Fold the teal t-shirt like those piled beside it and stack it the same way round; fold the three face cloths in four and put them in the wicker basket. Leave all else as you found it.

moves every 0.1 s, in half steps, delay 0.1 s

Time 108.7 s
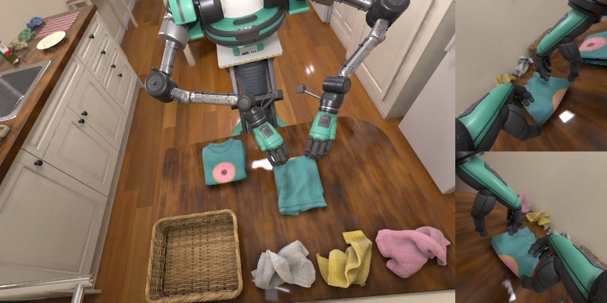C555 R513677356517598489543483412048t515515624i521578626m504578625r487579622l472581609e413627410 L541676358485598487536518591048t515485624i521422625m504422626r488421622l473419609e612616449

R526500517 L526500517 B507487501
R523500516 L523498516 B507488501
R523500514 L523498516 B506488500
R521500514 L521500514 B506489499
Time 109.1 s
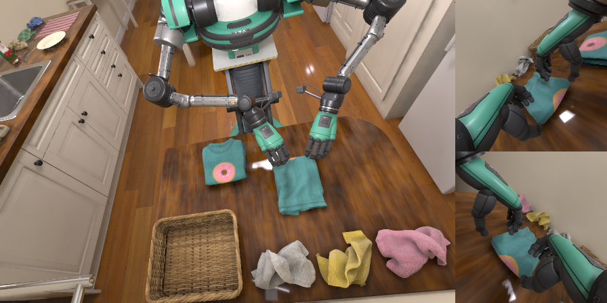C555 R514677356517598489544482412048t515515624i521578626m504578625r487579622l472581609e412629406 L541676358485598487536518591048t515485624i521422625m504422626r488421622l473419609e610614450

R517500513 L516500511 B505490500
R516498511 L514500510 B505492500
R514500510 L514500510 B504493500
R511500506 L512500510 B503494500
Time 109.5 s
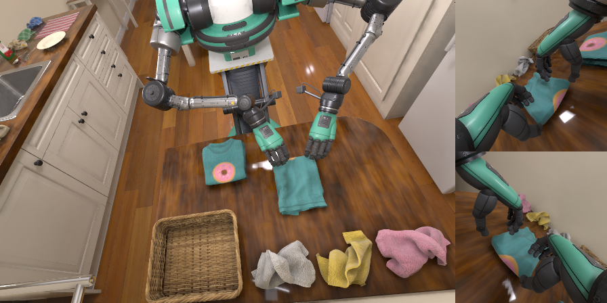C555 R513677356517598489544482412048t515515624i521578626m504578625r487579622l472581609e411630403 L540676358485598487537518591048t515485624i521422625m504422626r488421622l473419609e607612451

R509500506 L509500506 B502495500
R505498505 L507498505 B502497500
R503498504 B501498500
hold
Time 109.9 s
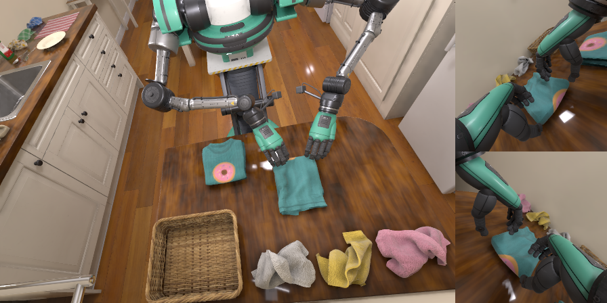C555 R513677356517598489543482412048t515515624i521578626m504578625r487579622l472581609e410631402 L540676358485598487536518591048t515485624i521422625m504422626r488421622l473419609e606610451

hold
hold
R500506500 L500506500
R500512498 L498512500
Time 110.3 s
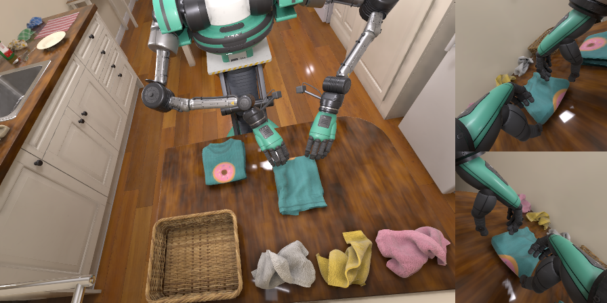C555 R513677356517598489544482412048t515515624i521578626m504578625r487579622l472581609e410631401 L541676358485598487536518591048t515485624i521422625m504422626r488421622l473419609e606610451

R500518498 L498518500
R500520498 L498520498
R500524498 L498524498
R499526496 L496526499
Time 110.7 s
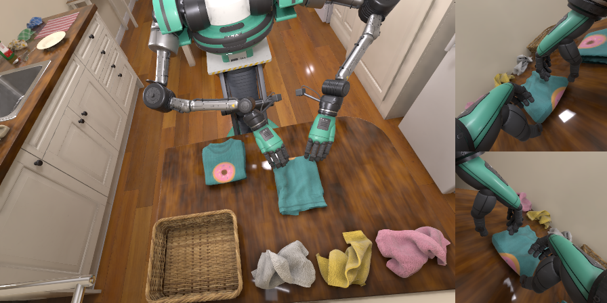C555 R513680356517598489544483412048t515515624i521578626m504578625r487579622l472581609e410632402 L540679358485598487536518591048t515485624i521422625m504422626r488421622l473419609e605612451

R499526496 L496528499
R500526498 L498526500
R500526498 L496524501
R502524498 L496522499500500502500
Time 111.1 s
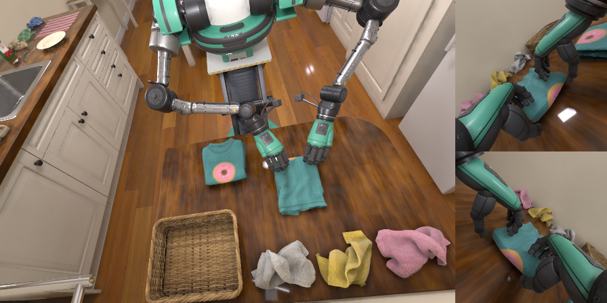C555 R513686355517598489544483412048t515515624i521578626m504578625r487579622l472581609e411634403 L540685358485598487537517591048t515485624i521422625m504422626r488421622l473419609e604615450

R502518498 L498518498
R500514498 L500514500
L500508500
hold
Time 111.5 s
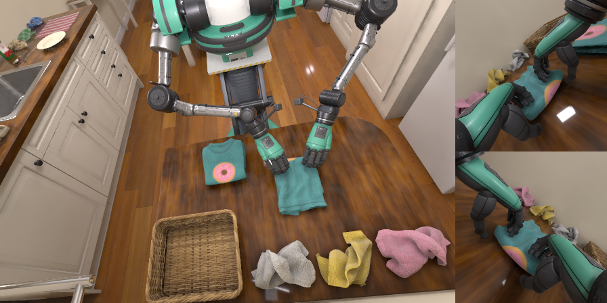C555 R513690355517598489544482412048t515515624i521578626m504578625r487579622l472581609e412636404 L539689357484598488536518591048t515485624i521422625m504422626r488421622l473419609e603617449

R500500500
hold
hold
Lm500499500
R500500500 L498500500
R500502500
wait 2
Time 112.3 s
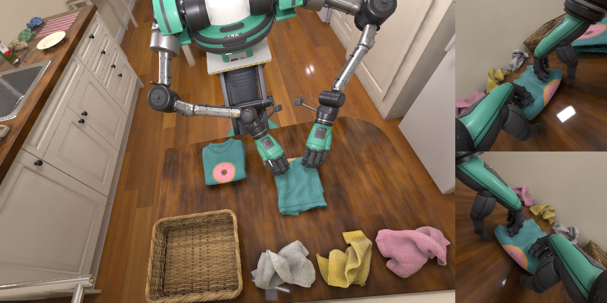C555 R513691355517598489544482412048t515515624i521578626m504578625r487579622l472581609e412636404 L539689357484598488536518591048t515485624i521422625m504422626r488421622l473419609e603617449

R500500500 L500502500
R500502500
L500500500
Lm500501500
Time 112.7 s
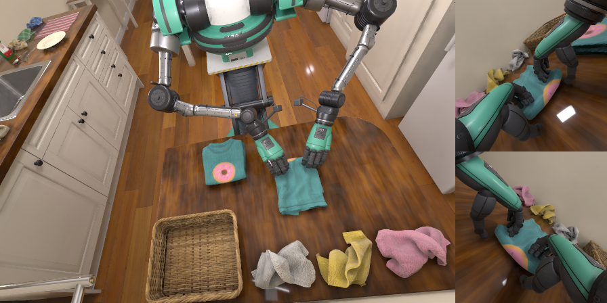C555 R513691355517598489544482412048t515515624i521578626m504578625r487579622l472581609e412636405 L539690357484598488536518591048t515485624i521422625m504422625r488421622l473419609e603617449

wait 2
R502500498500500502500t500501500i500499500r500496500l500496500 L499502496500500498500t500498500i500501500r500505500l500505500
R504502497498502502500t500507500i500496500m500498500r500494500l500494500 L499502494499500496500t500491499i500504500m500502499r500506500l500506500
R503502495t500502500i500498500r500498500l500499500 L497502494t500495500i500504500m500504500r500504500l500503500
R501502496498500500500t500504500i500495500m500495500r500496500l500496500 L497502496498500498500t500491499i500505500m500503500r500504500l500504500
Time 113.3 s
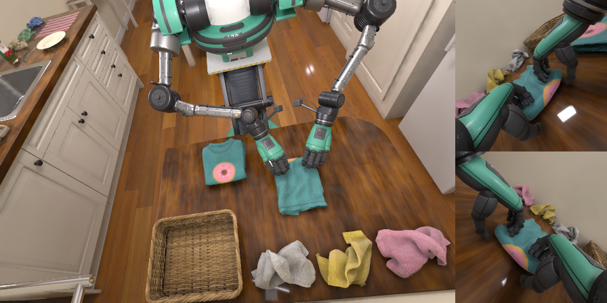C555 R514691354516598488543482412045t515517624i521577626m504577625r487576622l472578609e413636404 L539690357485598487537518591045t516483624i521423625m504423625r488425622l473423609e603618448

R501500496496500499500t500503500i500496500m500495500 L499500496496500501500t499501500i500501500r500502500l500502500
R502500498495500497500t500506499i500496499m500499500r500495500l500495500 L499500496494500501500t499497500i500505500m500505500r500504500l500504500
R504500497495500497500t501519496i500490498m500496499r500496500l500495500 L499502496494500503500t500495500m500502500r500504500l500504500
R503500495496500499500t500502500i500495500m500496500r500496500 L497502496t501485497i500508499m500504499
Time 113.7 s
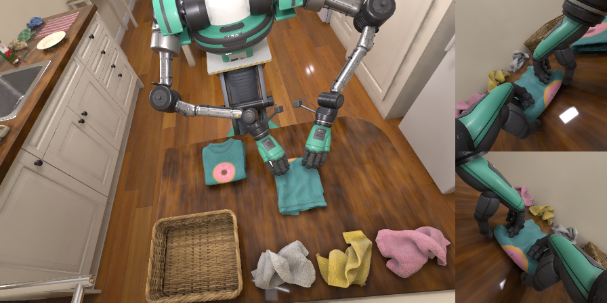C555 R514691354517598486543480412036t515522624i521572625m504573625r487572622l472574609e413637405 L538690356485598485537520591036t515478624i521427625m504427625r488428622l473426609e603618448

R501500496496500499500t500501501 L499500496496500501500t500499500i500503500m500503500r500502500
R502500498493500497500t499497502i500499501m500497501r500496500l500497500 L497500496494500501500t500495499i500504499r500504500l500504500
R502500498493500495500m500496500 L497500496493500503500t501485495i500510497m500506499r500505500l500505500
R502502498493500495500t500508499i500495499m500498500r500495500l500495500 L499500496493500503500t503469487i499517494m500509497
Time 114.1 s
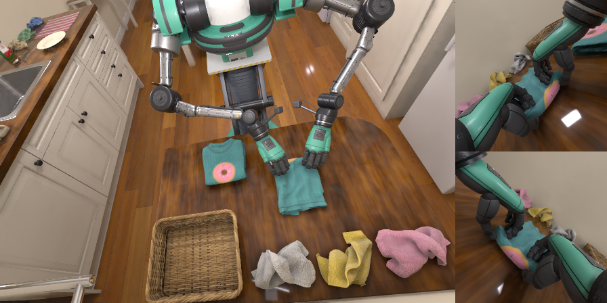C555 R515691353518597482543476413026t515527624i521566625m504569625r487567622l472570609e413638405 L538690355484597481536524590024t515471623i521433625m504432625r488433622l473430609e602619449

R501502496491500496500t502522493i500487496m500494498r500495500l500494500 L499500496491500504500t504471487i499517495m500509497r500503500l500503500
R501500496491500496500t504534485i499481493m500491496r500495500 L500502498491500504500m500507498r500503500l500503500
R501500496489500496500t504530486i499483494m500490497r500496499l500496500 L500502498489500504500t503480490i500516495m500507498l500503500
R500502498489500494500t503523488r500497499 L500502498489500504500t503480490i500517494m501507498r500503500l500503500
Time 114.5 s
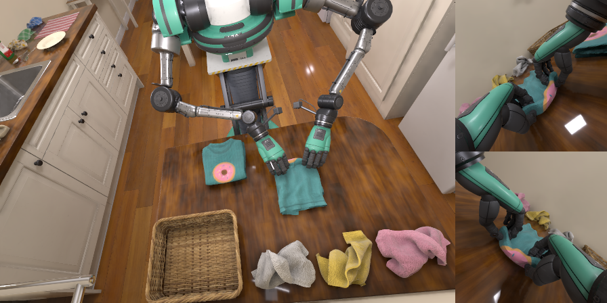C555 R515691352522595476542469414006t516540621i521559624m504563623r487562622l472563609e413639407 L538690354481595475536531588004t516457619i520438624m504437623r488437622l473435609e602621451

Rt502521490r500497499l500498500 L498502498493500503500t502481491m501507498r500503500l500503500
R500500500498500498500t502519491r500496500l500497500 Lt502483492i499516495r500503500l500503500
Rt502516493i500485495m501495499 Lt501485494i499515496m500507498
R500502500t502519492i500484495m501494499r500496500l501497500 L500500500t502482492i498516495m500508498r500502500l500502500
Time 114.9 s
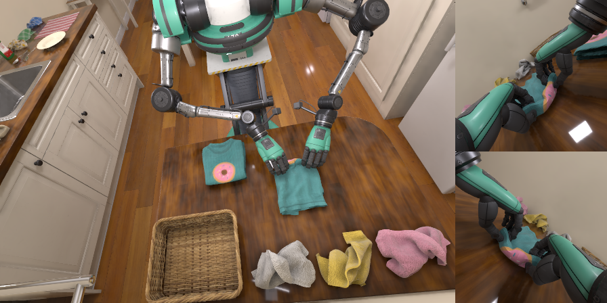C555 R515691351524593471541464416003t516542621i520560624m504560624r487560622l472561609e412641409 L537690353479593470535536586004t517456620i522438625m505438624r488441622l473439609e602624453

Rt502522490i500482494m501493498 Lt502478489i498519493m500509497r500502500
Lr500503500l500502500
Rt503525488i500480493m500492497r501496499l500498500 Lt503477488m500509496
Rt503527486i500479492m500491497 Lt503475487i500520492
Rt503528485i500478491 Li500521492m500510496l500501500
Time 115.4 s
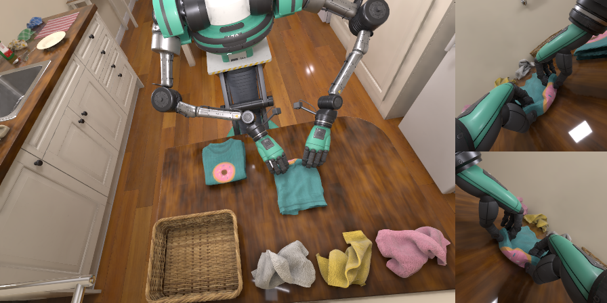C555 R515691351524593471541464416003t517541622i520559626m504559624r487557622l473557610e412641409 L537690353479593470535536586003t516457621i520439625m504439625r488443622l473442609e602624453

Rt503529485i499478491m500490496r500496499l500498500
Lt503474486r500502499l500501500
Rt501530484r500495499l500498500 Li499522491m501511496l500501500
Rt501531484m501489496
Lr500502500l500501500
